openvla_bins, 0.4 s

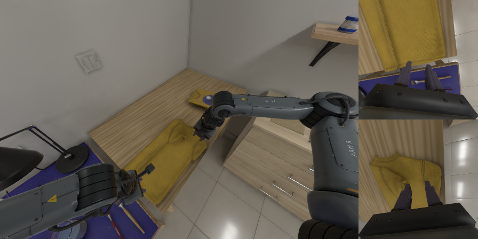R 109 92 669, -16 48 86, 77 61 -20, 36. L -165 280 504, 4 48 88, 45 77 -44, 36. Base. Head -30 50. Camera 670, 0 -64 -77

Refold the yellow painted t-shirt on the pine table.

138 139 127 115 137 120 98 152 144 124 111 104 100 98 128 128 128 128 128
